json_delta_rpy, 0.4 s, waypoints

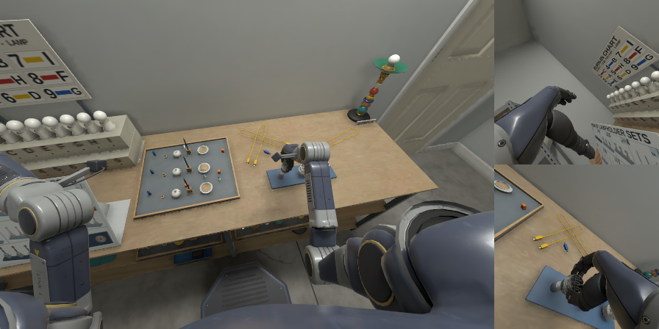R 506 -258 116, 0 0 -100, 100 -6 0, 31, tips 15 22 124, 24 68 125, 6 69 125, -10 43 56, -22 42 51. L 398 458 392, 34 71 -62, -45 -46 -77, 96, tips 15 12 123, 21 -106 124, 4 -106 125, -13 -107 122, -28 -104 102. Base. Head -11 53. Camera 105 -13 711, 58 -11 -80, -18 -98 0

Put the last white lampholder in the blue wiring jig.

{"right": {"position": {"x": 0.8, "y": 9.6, "z": -4.2}, "rotation": {"roll": -0.1, "pitch": -0.2, "yaw": -5.0}, "grip": 0.17, "thumb": {"thumb_x": 1.0, "thumb_y": 19.2, "thumb_z": -5.0}, "index": {"index_x": -1.6, "index_y": -6.9, "index_z": -2.0}, "middle": {"middle_x": -0.5, "middle_y": -11.0, "middle_z": -4.0}, "ring": {"ring_x": -0.1, "ring_y": 0.2, "ring_z": -0.1}, "little": {"little_x": 0.6, "little_y": -0.8, "little_z": 0.5}}, "head": {"pan": -0.1, "tilt": 0.0}}
